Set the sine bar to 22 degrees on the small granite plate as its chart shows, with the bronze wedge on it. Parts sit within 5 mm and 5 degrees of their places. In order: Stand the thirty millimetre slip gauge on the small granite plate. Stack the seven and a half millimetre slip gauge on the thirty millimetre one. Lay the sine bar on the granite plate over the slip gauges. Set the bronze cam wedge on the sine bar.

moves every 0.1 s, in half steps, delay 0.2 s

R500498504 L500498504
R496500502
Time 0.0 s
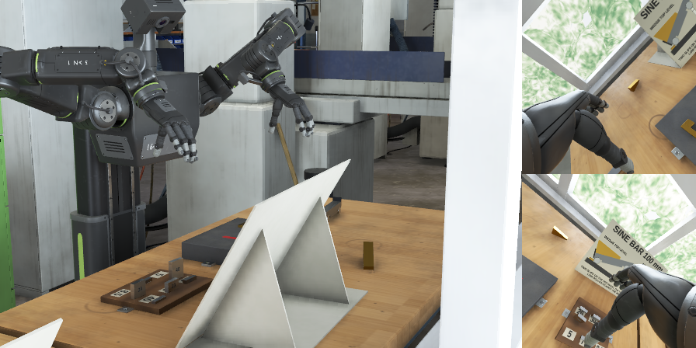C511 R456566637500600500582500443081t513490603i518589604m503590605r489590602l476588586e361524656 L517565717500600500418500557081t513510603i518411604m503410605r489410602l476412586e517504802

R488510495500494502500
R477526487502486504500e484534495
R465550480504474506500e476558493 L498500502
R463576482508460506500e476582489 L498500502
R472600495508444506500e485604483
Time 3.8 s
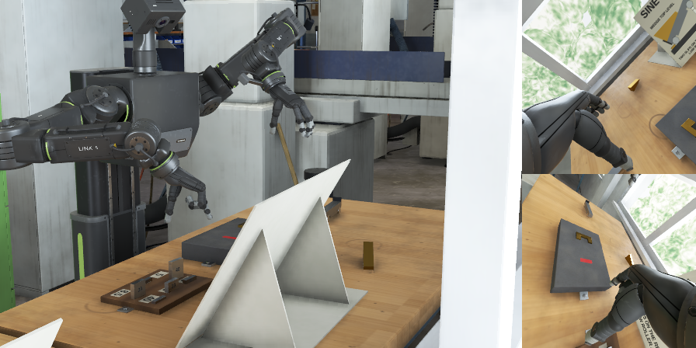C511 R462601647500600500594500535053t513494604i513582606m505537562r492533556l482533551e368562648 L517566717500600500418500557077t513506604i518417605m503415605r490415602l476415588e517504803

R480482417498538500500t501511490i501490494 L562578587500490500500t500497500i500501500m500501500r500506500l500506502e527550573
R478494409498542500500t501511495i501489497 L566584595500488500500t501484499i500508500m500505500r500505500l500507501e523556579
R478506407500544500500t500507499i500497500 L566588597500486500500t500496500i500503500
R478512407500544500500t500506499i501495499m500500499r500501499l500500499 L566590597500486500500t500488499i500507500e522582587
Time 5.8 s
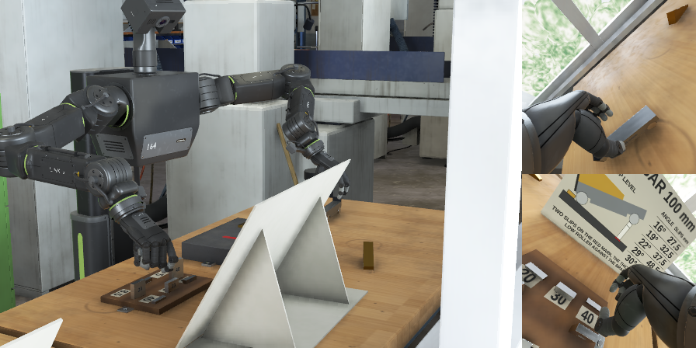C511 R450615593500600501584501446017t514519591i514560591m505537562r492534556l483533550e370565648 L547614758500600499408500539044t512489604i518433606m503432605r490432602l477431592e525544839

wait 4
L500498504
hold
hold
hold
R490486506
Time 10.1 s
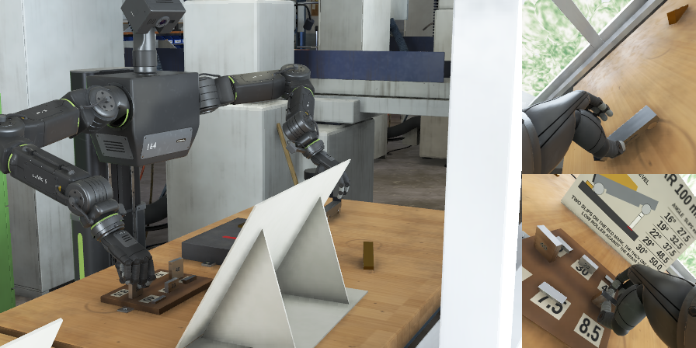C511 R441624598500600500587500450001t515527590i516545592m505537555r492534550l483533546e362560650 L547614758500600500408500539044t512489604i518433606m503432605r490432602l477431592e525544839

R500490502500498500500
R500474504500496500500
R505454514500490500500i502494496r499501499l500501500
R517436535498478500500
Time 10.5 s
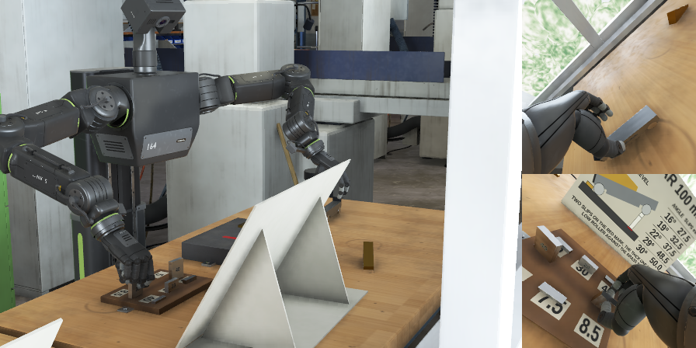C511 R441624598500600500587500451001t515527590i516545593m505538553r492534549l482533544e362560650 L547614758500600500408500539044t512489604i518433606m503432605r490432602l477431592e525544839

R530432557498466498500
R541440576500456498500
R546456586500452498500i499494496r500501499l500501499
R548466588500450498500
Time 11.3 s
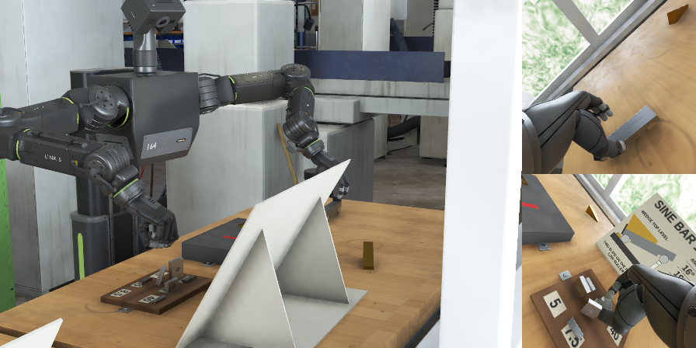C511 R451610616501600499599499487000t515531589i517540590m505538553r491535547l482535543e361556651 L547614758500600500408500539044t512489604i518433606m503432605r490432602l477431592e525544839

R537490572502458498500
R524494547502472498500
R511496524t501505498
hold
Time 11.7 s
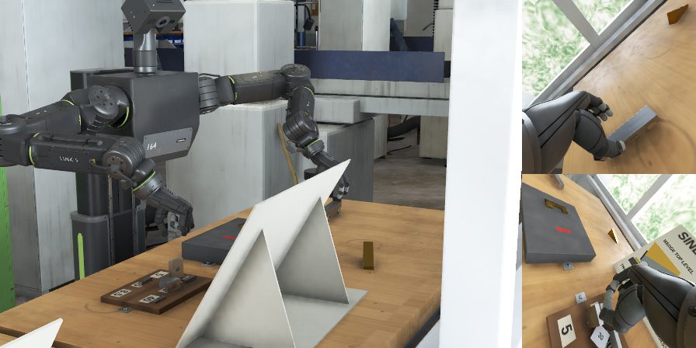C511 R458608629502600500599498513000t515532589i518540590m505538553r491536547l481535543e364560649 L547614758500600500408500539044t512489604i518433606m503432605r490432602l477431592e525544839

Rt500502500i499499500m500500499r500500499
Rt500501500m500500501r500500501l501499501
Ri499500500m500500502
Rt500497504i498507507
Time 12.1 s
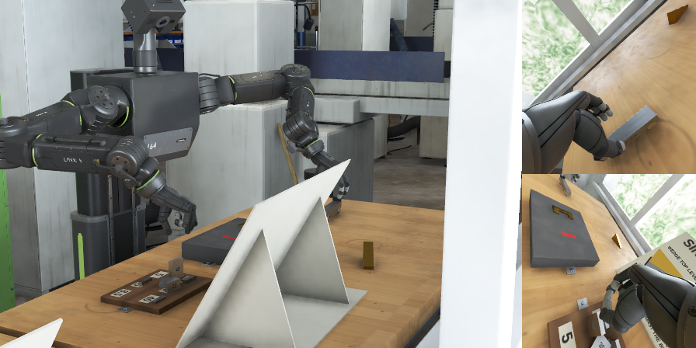C511 R459608630502600501599497516000t515532590i517541591m505538553r492536547l481535543e365561649 L547614758500600499408500539044t512489604i518433606m503432605r490432602l477431592e525544839

Rt500484512i497523514m500499504r500500501l500500501
Rt498468514i496536513m500500504r500500503l501499503
Rt499463509i498539506m500499506r500499504l500499503
Rt500476503i500524500m500500505r500498506l501498503
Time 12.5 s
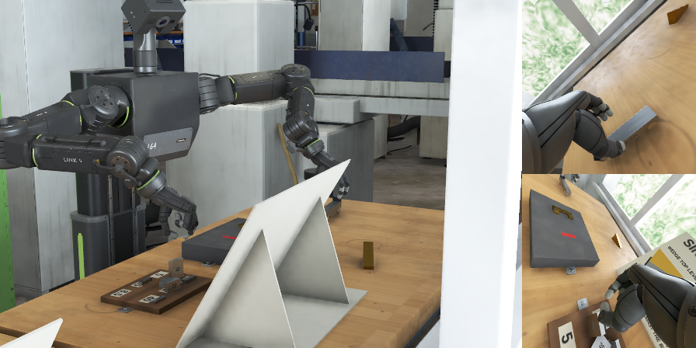C511 R459608630502600501599497516011t514523598i514555602m505537556r492536549l482535544e365561649 L547614758500600499408500539044t512489604i518433606m503432605r490432602l477431592e525544839

Rt500487499m500500504l500498503
Rt499495499i500504499l500499502
Rt499497499
R498498500498500500500t499504501i499496501l500501501
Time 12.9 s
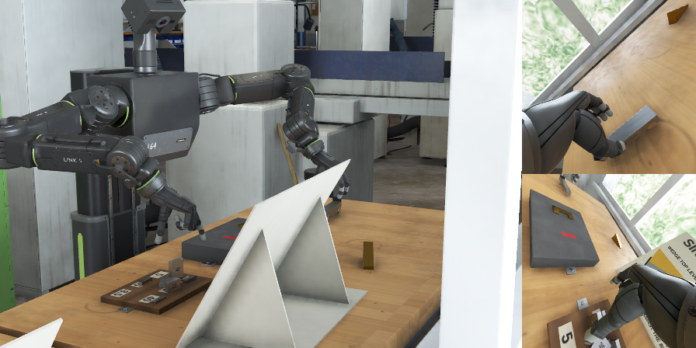C511 R459608630502600501599497516058t514492604i513587605m505537562r492534555l482532548e365561649 L547614758500600499408500539044t512489604i518433606m503432605r490432602l477431592e525544839

R494500494494502500500t500510501i500490501
R493502486490506500500t500511501i500489501
R489506477484508499500t500512500i500489500
R487506471480512499500t500510500i500489500
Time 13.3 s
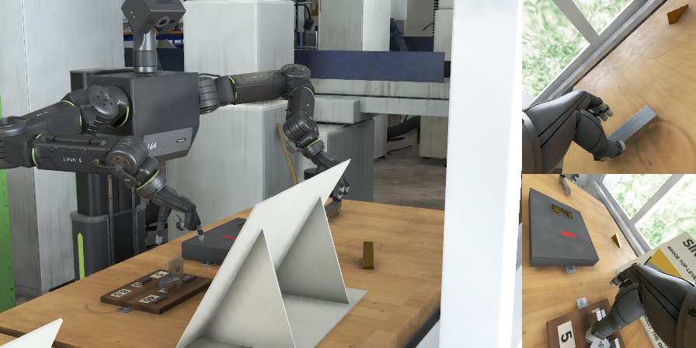C511 R458608630503600499599498516049t513497605i512580606m505537562r492534555l482533550e365561649 L547614758500600500408500539044t512489604i518433606m503432605r490432602l477431592e525544839

R485508469476512499500t500510500i500489500
R487508469474514499500t500502500i500498500
R487510471474514499500t500498500i500499500
R487510473474514499500t500501500i500498500
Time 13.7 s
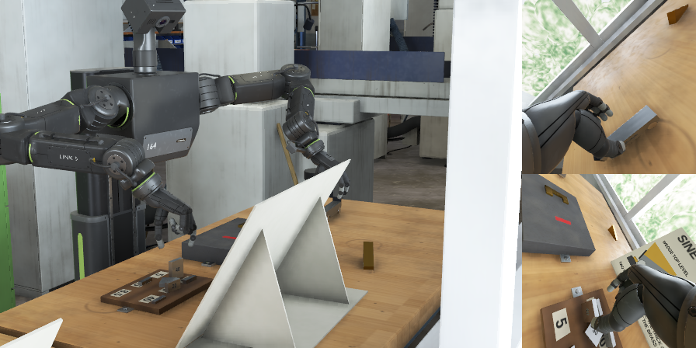C511 R457609625503599489599499510030t513509605i512567606m505537562r492534555l482533550e363559650 L547614758500600499408500539044t512489604i518433606m503432605r490432602l477431592e525544839

R487512473474514501500i500496500
R487512473474514501500
R489516474474514501500t500504500
R489518476476512501500t500501500i500498500
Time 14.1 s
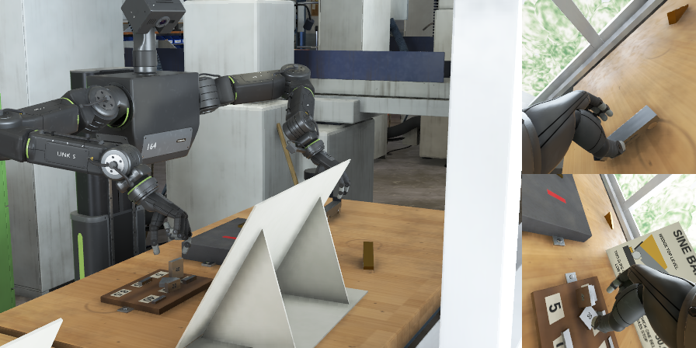C511 R455611619501597475600499502029t513510605i512565606m505537562r492534555l482533550e361557650 L547614758500600499408500539044t512489604i518433606m503432605r490432602l477431592e525544839

R491522482480510501500t500505499i501494499m500500499
R495522488484508501500t500502500i500500499m500499500
R496520494488506501500i500502500
R498518498m500500501
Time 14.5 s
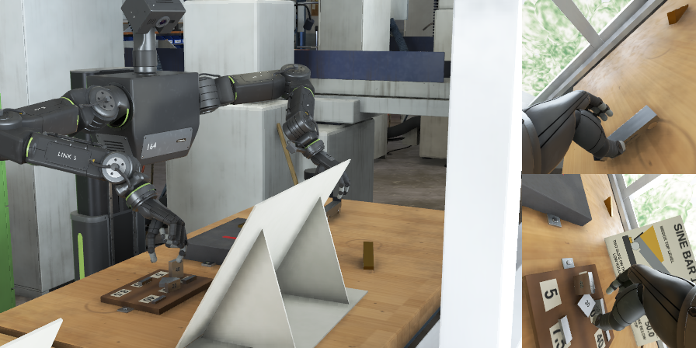C511 R453614615499593463600500496023t513513604i513561605m505537562r492534555l482533550e361557651 L547614758500600500408500539044t512489604i518433606m503432605r490432602l477431592e525544839

hold
hold
hold
hold
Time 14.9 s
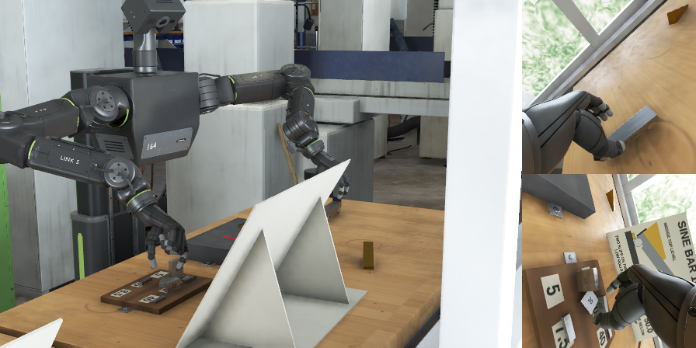C511 R453617614497591459600500494025t513514605i513565605m505537563r492534555l482533550e361558651 L547614758500600500408500539044t512489604i518433606m503432605r490432602l477431592e525544839

R498500502
R498504502
R500510500
R500512500
R500514502
R498514502
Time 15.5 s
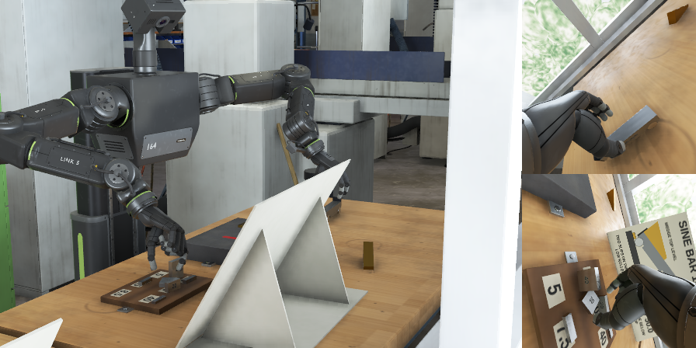C511 R453618614497591459600500494025t513514605i513565605m505537563r492534555l482533550e361559651 L547614758500600499408500539044t512489604i518433606m503432605r490432602l477431592e525544839

R498514502
R498514502
R500514502
R500514502
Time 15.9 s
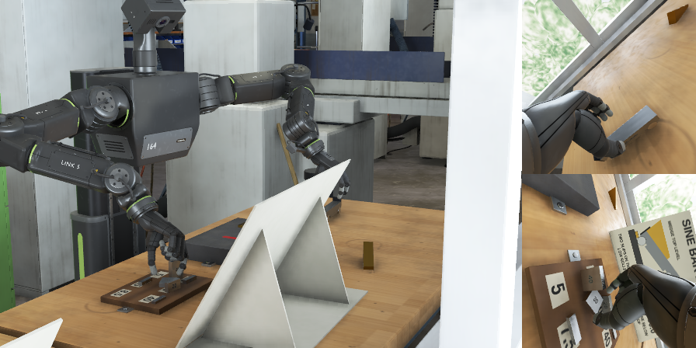C511 R453620614497591459600500494025t513514605i513565605m505537563r492534555l482533550e362560651 L547614758500600500408500539044t512489604i518433606m503432605r490432602l477431592e525544839

R500512502
R498512502
R498512502
R498510502
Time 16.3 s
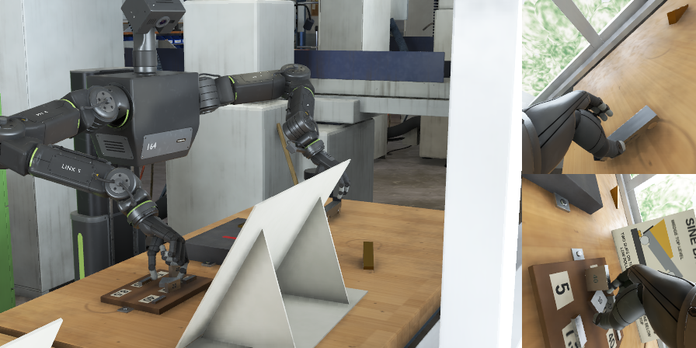C511 R453623614497591459600500494025t513514605i513565605m505537563r492534555l482533550e362561650 L547614758500600499408500539044t512489604i518433606m503432605r490432602l477431592e525544839

R500508502
R500506502
R500506502
hold
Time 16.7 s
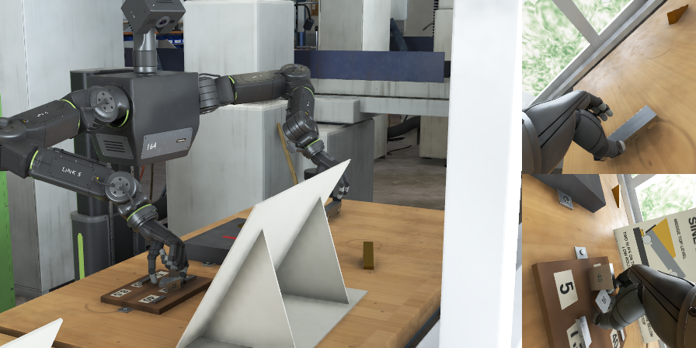C511 R453625614497591459600500494025t513514605i513565605m505537563r492534555l482533550e362562650 L547614758500600499408500539044t512489604i518433606m503432605r490432602l477431592e525544839

R498498502
hold
hold
Rt500501499
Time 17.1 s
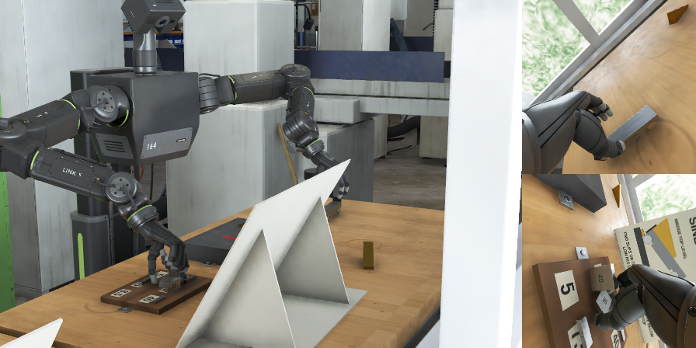C511 R453625614497591459600500494025t512514605i512565605m505537563r492534555l482533550e363562650 L547614758500600499408500539044t512489604i518433606m503432605r490432602l477431592e525544839

Rt500501499
hold
Rt500501500i500498500
Rt500504501i500495500
Ri500495500
Rt500504500i500495500
Rt500505500i500495500
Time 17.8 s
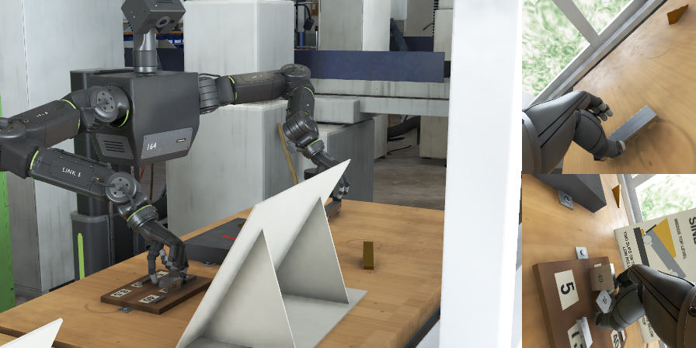C511 R453625614497591459600500494022t513515604i513563605m505537563r492534555l482533550e362562650 L547614758500600499408500539044t512489604i518433606m503432605r490432602l477431592e525544839

Rt500505500i500494500
Rt500501500i500498500
Rt501505498i501494498m500500499
Rt501510497i502489497m500500497r500500497l500500498
Rt501511497l501500498
Rm500500497
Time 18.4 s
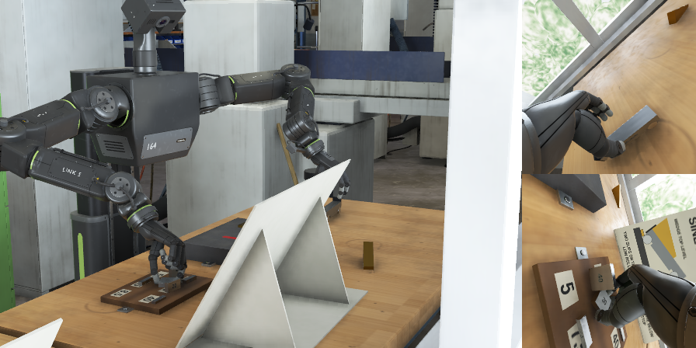C511 R453625614497591459600500494016t513519604i513558605m505537562r492534555l482533550e362562650 L547614758500600499408500539044t512489604i518433606m503432605r490432602l477431592e525544839

Rm500500497r500500498l501501498
Rr500500498
Rm500500497r500500498l500500498
hold
Rm500500497r500500498l500500498
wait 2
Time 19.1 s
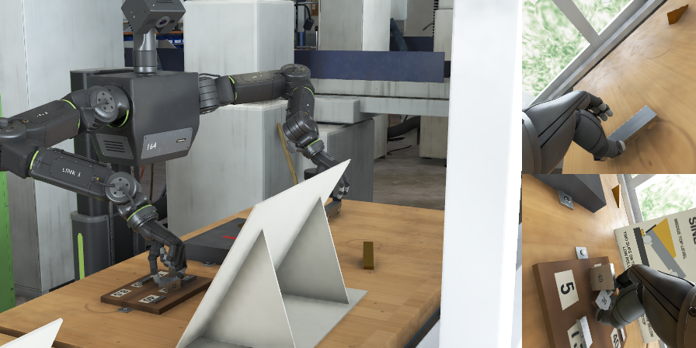C511 R453625614497591459600500494015t513520604i513558605m506537556r492534550l482533545e362562650 L547614758500600499408500539044t512489604i518433606m503432605r490432602l477431592e525544839

R496496500m500501498r500501498l500501499
R494492500
R490488498
R490476498
R492456500
R498436504500498500500r500501499l500501499
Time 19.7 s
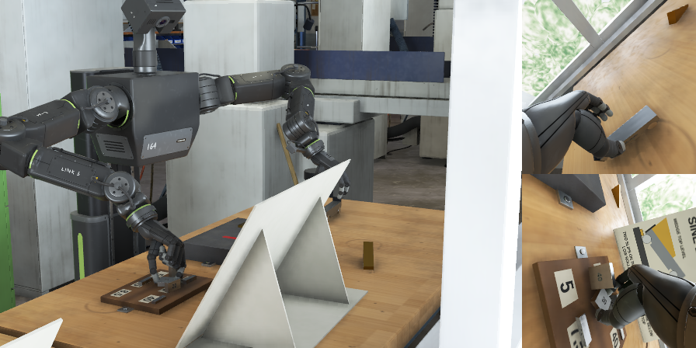C511 R453624614497591459600500494015t513520604i513558605m506538553r492535548l482534544e362561651 L547614758500600500408500539044t512489604i518433606m503432605r490432602l477431592e525544839

R505422512500494500500
R513422523500484500500
R521434533500470500500
R526450541500458500500
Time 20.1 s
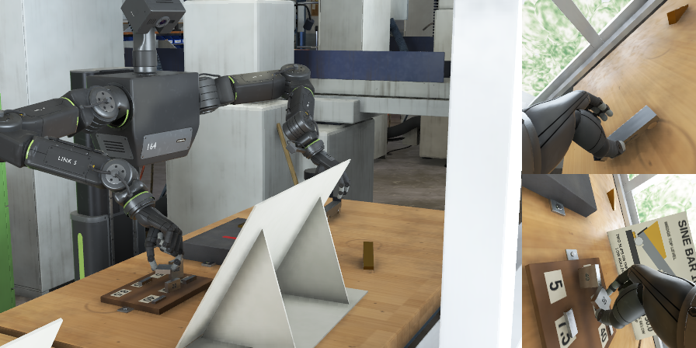C511 R452616614498591459600500495015t513520604i513558605m506538553r492535547l482535543e360557651 L547614758500600500408500539044t512489604i518433606m503432605r490432602l477431592e525544839

R530468547500450498500
R530480549500448498500
R530488549502448498500
R530494547502448500500
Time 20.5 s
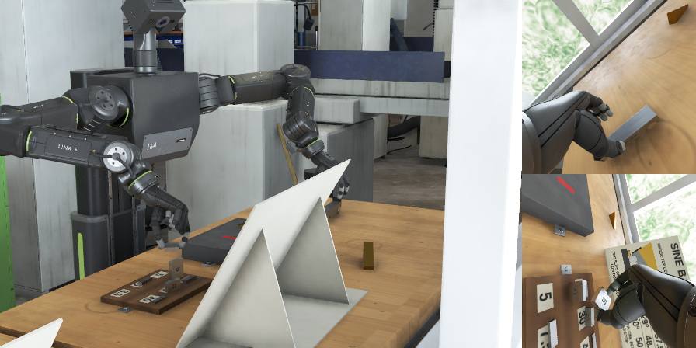C511 R456607619505591459599501514015t513520604i513558605m506538553r492535547l482535543e360555651 L547614758500600500408500539044t512489604i518433606m503432605r490432602l477431592e525544839

R530496545500448500500
R530498545500448500500
R530498545500448500500
R528498545500448500500
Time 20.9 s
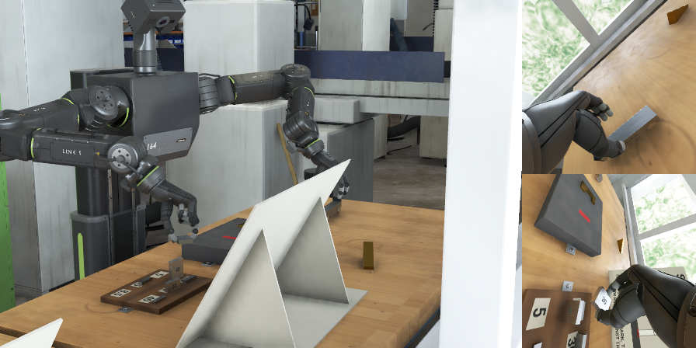C511 R461606627516591463591500541015t513520604i513558605m506538553r492535547l482535543e362558650 L547614758500600500408500539044t512489604i518433606m503432605r490432602l477431592e525544839

R528498543500448500500
R528498543500448500500
R528498543500448500500
R528498543500448500500
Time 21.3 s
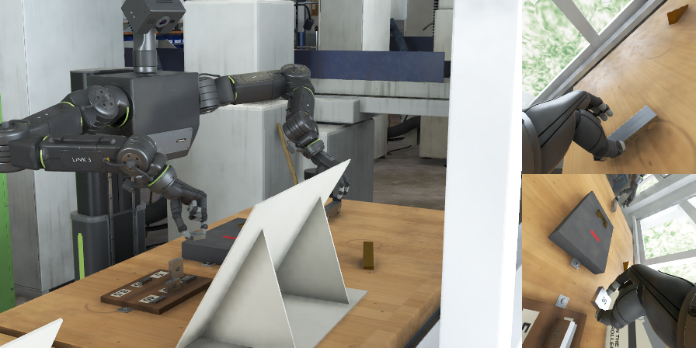C511 R466606634526591469576500565015t513520604i513558605m506538553r492535547l482535543e367564649 L547614758500600500408500539044t512489604i518433606m503432605r490432602l477431592e525544839

R528498543500448500500
R530498543502448500500
R530498543502448500500
R532498543500448500500e564518491
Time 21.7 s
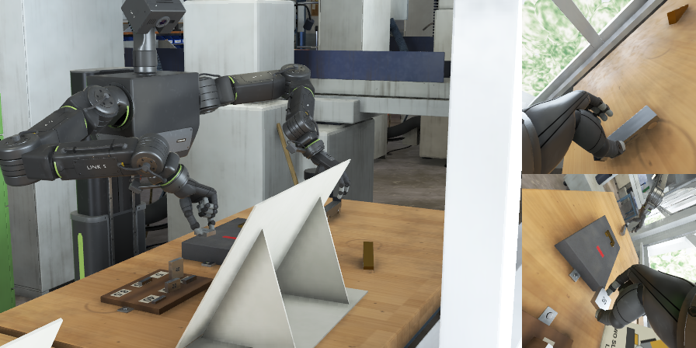C511 R471606641534591477555500584015t513520604i513558605m506538553r492535547l482535543e374570647 L547614758500600500408500539044t512489604i518433606m503432605r490432602l477431592e525544839

R532498545500450500500e563502489
R532500547500450500500e563488487
R532500547500448500500e567486489
R534504548500448500500e570486491
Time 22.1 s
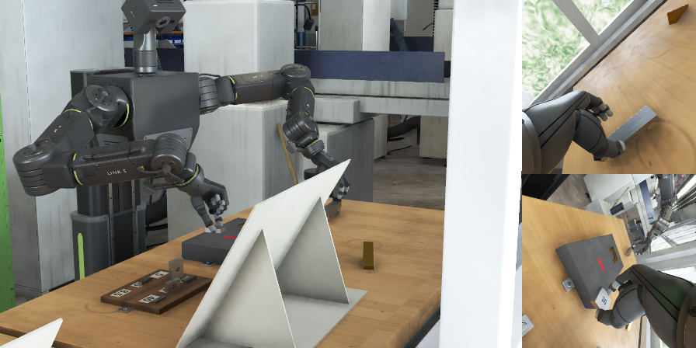C511 R477606648539591488529500596015t513520604i513558605m506538553r492535547l482535543e384574646 L547614758500600500408500539044t512489604i518433606m503432605r490432602l477431592e525544840

R534508548500448500500e572484493
R534516548500450500500e574476493
R530528543500452500500e570474495
R523536533500458500500e564472497
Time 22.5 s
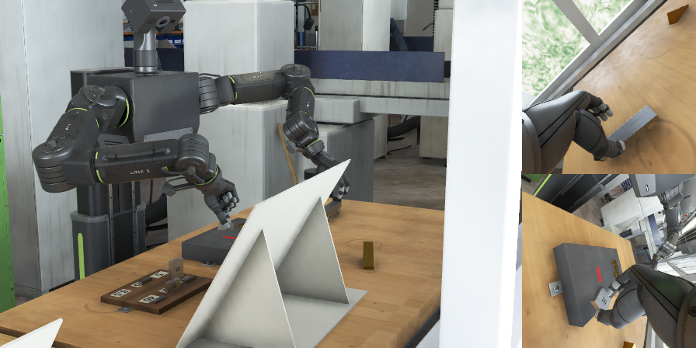C511 R482607655540591500501500600015t513520604i513558605m506538553r492535547l482535543e395572645 L547614758500600500408500539044t512489604i518433606m503432605r490432602l477431592e525544840

R513540521500470500500e544484500
R506534510500482500500e526490501
hold
hold
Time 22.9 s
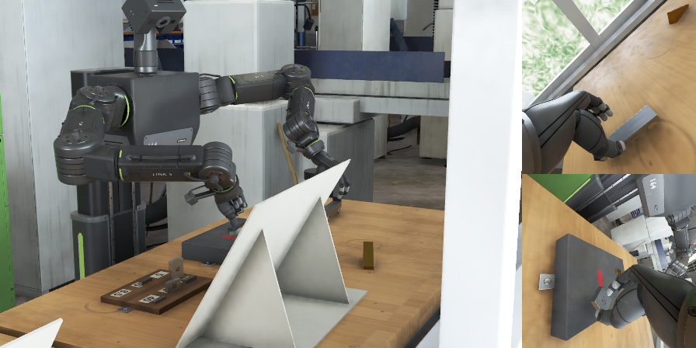C511 R487612662539591510477499597015t513520604i513558605m506538553r492535547l482535543e405568644 L547614758500600499408500539044t512489604i518433606m503432605r490432602l477431592e525544840

hold
hold
hold
hold
hold
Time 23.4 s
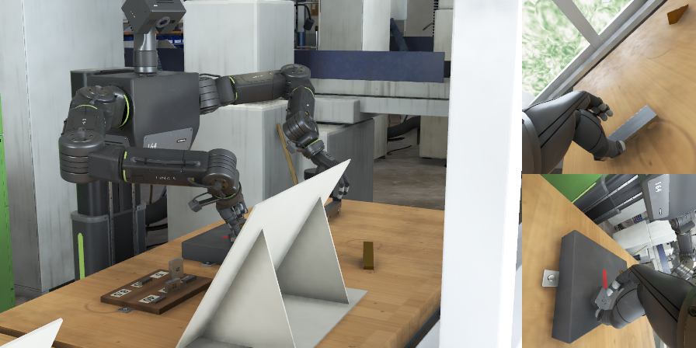C511 R487615662539591511474499596015t513520604i513558605m506538553r492535547l482535543e406568644 L547614758500600499408500539044t512489604i518433606m503432605r490432602l477431592e525544840

R498500500
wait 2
R498498500
hold
Rt502510498i501489497r499501500
hold
R498502502498500498500
R498506502
R498508502e500496500
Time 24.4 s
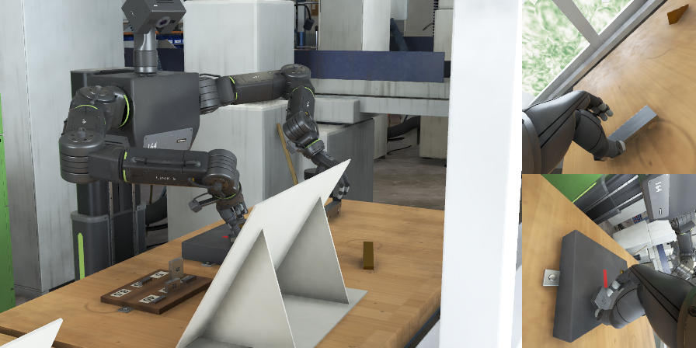C511 R487615662539592511474499596015t514520604i513558605m506538553r491536547l482536543e406568644 L547614758500600499408500539044t512489604i518433606m503432605r490432602l477431592e525544840

R498508502e504490498
R498506502e504486498
R498506502e506488498
R498504500e506490498
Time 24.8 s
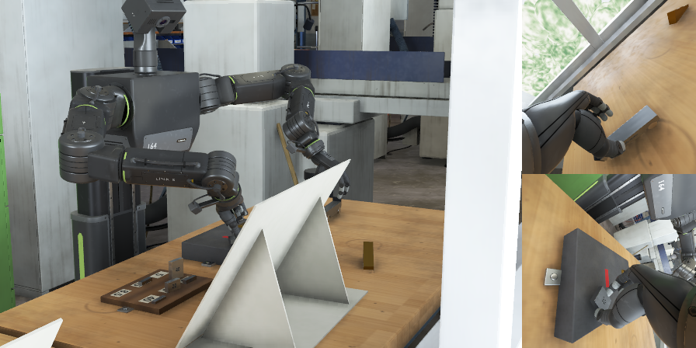C511 R487616662540591510474500596015t514520604i513558605m506538553r491536547l482536543e406567644 L547614758500600499408500539044t512489604i518433606m503432605r490432602l477431592e525544840

R498504500t499510498e506488498
R498502500
hold
hold
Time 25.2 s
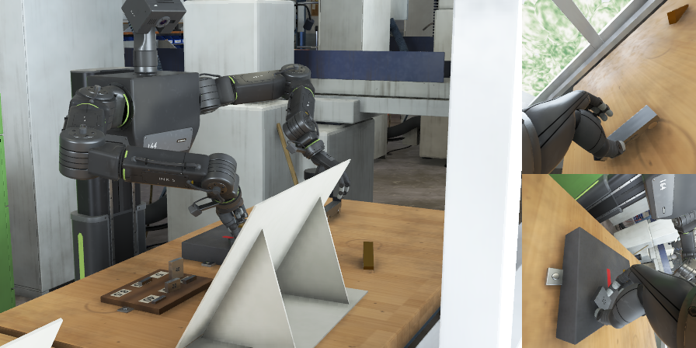C511 R487618662540591510474500596015t514520604i513558605m506538553r491536547l482535543e406565644 L547614758500600499408500539044t512489604i518433606m503432605r490432602l477431592e525544840

hold
Rt501511498i501490498
Rt501508499i501494499
Rt500497502i500506502m500500502r500500501
Rt500484502i500521501m500500505l500500501
Rt500474499i500527499r500498505l501498504
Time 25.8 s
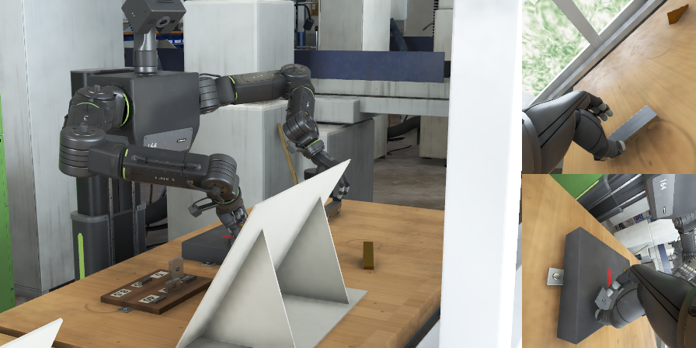C511 R487618662540591510474500596016t513520605i513558605m506538553r491536547l482536543e406565644 L547614758500600499408500539044t512489604i518433606m503432605r490432602l477431592e525544840

Rt500477498i500523498m500499507r500498507
Rt500483497i500513497r500499504l501498505
Ri500506498m500499504r500500502
Rr500500502l500499503
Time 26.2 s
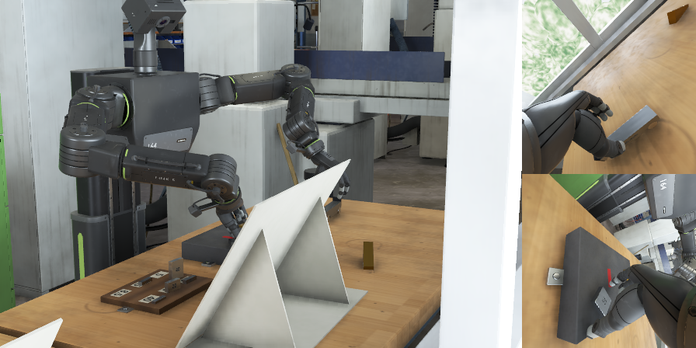C511 R487618662539591510474500596053t513495605i513585605m506537560r491534552l482534546e406565644 L547614758500600499408500539044t512489604i518433606m503432605r490432602l477431592e525544840

hold
Rt500502501i500497501l500500501
R498492502500506498500t500508501i500491495r500500501
R498488502500512496500t500511497i500489491
R496486502500524494500t500511494i500490488
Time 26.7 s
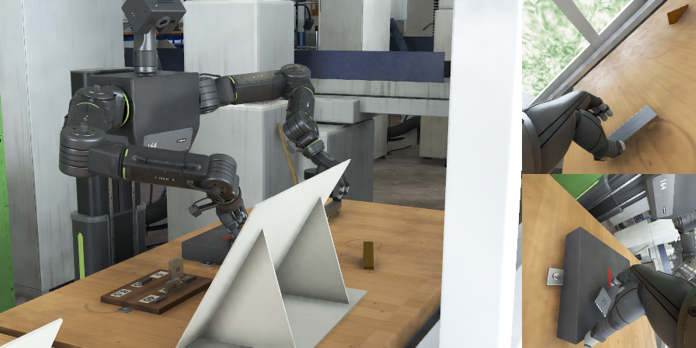C511 R487618662539591510474500596057t513490604i513584606m506536562r491534555l482532550e406565644 L547614758500600499408500539044t512489604i518433606m503432605r490432602l477431592e525544840

R496490504502536490500i500495491
R496492504502544490500i500497494
R496494504501546488500i500498497
R496494502501546488500t499496490
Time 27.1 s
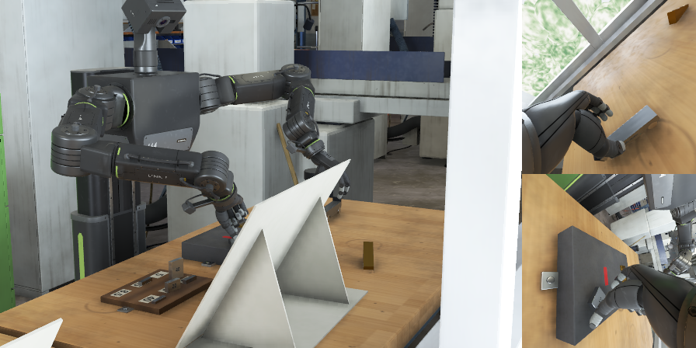C511 R487616662544590505487501599032t517509604i513570594m506536562r491534555l482533550e402564643 L547614758500600499408500539044t512489604i518433606m503432605r490432602l477431592e525544840

R496494504499548488500t499500488
R496494504499548488500t499502493
R496494506499548488500t500504495
R498494504499546488500t500501501i500498500
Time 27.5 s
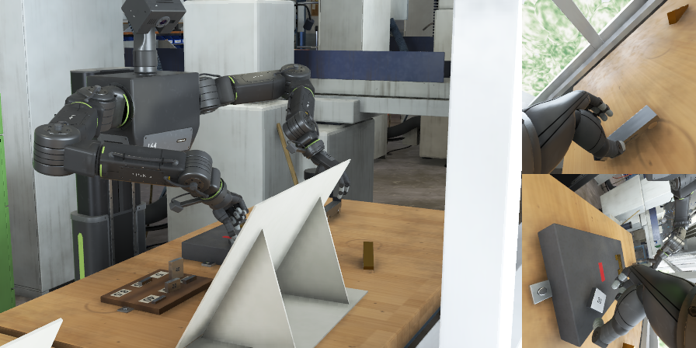C511 R487615662548587493513501599034t513506595i513569592m506536562r491534555l482533550e393564643 L547614758500600499408500539044t512489604i518433606m503432605r490432602l477431592e525544840

R498494504497546488500t500504501i501495499m500500498r500500498l500500499
R498494504496546490500t500501499i500499500m499500500r500499500l501500500e474480501
R498494506494548490500t500501497i500502500
R498494508494548490500m500500501r500500501l500500501
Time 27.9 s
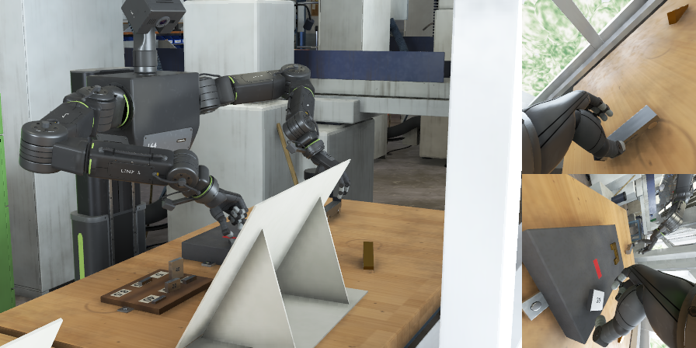C511 R487615661550584478538501592029t513509594i513566591m506536561r491534555l482533549e386562643 L547614758500600499408500539044t512489604i518433606m503432605r490432602l477431592e525544840

R498494508494546490500t500500499
R500494508494546490500
R500494506494546490500
R502494506492548490500
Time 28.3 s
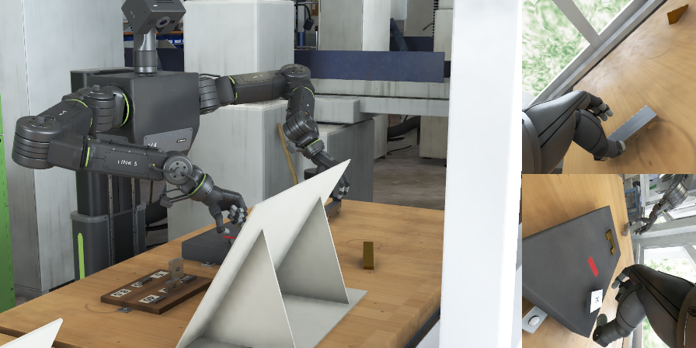C511 R486614662546581463561502579030t513510591i513569591m505536562r491534555l482533550e383560643 L547614758500600499408500539044t512489604i518433606m503432605r490432602l477431592e525544840

R502492504492548490500
R502492504490548492500
R502494502490548492500
R502498504488548491500
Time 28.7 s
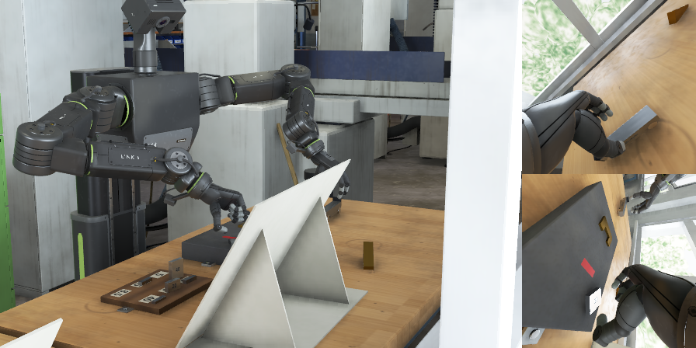C511 R486613662538577449579501562030t513510591i513569591m505536562r491534555l482533550e383563644 L547614758500600499408500539044t512489604i518433606m503432605r490432602l477431592e525544840

R502500504488548493500
R504502504490544494500
R502504504492538496500
R500514502494526498500
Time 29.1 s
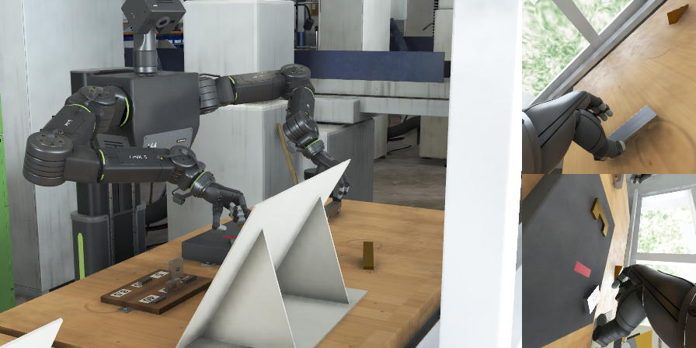C511 R486613662526573437592501539030t513510591i513569591m505536562r491534555l482533550e388569644 L547614758500600499408500539044t512489604i518433606m503432605r490432602l477431592e525544840

R498520502
R498518502
hold
hold
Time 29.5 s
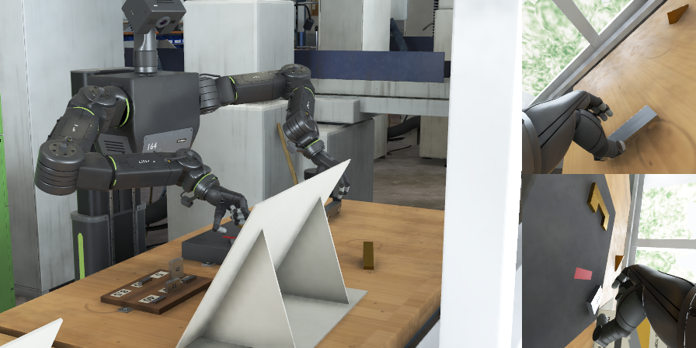C511 R487615662518571432597500526030t513510591i513569591m505536562r491534555l482533550e393574645 L547614758500600499408500539044t512489604i518433606m503432605r490432602l477431592e525544840

hold
R498500500
R498502500500502500500
R498506500500502498500
R498510500
R498512500
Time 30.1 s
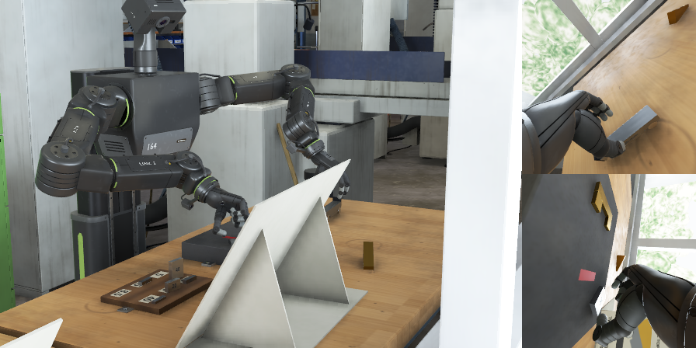C511 R487616662518570431597501525030t513510591i513569591m505536562r491534555l482533550e394575645 L547614758500600499408500539044t512489604i518433606m503432605r490432602l477431592e525544840

R498512500
R498512500
R498512500
R500512502
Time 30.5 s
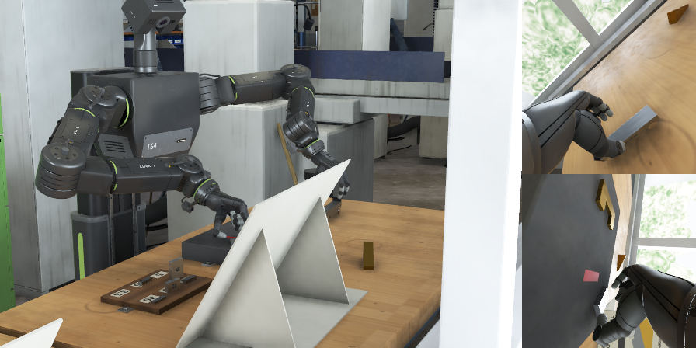C511 R487618662518570431597500525030t513510591i513569591m505536562r491534555l482533550e394576646 L547614758500600499408500539044t512489604i518433606m503432605r490432602l477431592e525544840

R500510502
R498510502
R498508500
R498508500
